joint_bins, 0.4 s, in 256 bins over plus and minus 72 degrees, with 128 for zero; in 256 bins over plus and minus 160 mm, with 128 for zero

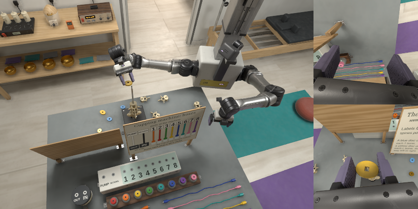R joints 88 91 -35 85 -63 91 -23, 375 -594 407, 73 45 -51, 52 -85 0, 43. L joints 119 4 -93 71 -62 98 -112, 515 -56 283, 0 0 -100, 0 100 0, 94. Torso joints 337. Base. Camera 1064 -427 1258, -55 0 -84, -7 100 5

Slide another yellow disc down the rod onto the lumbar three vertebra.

127 127 128 131 129 127 129 91 128 128 128 128 128 128 128 255 128 128 128 128
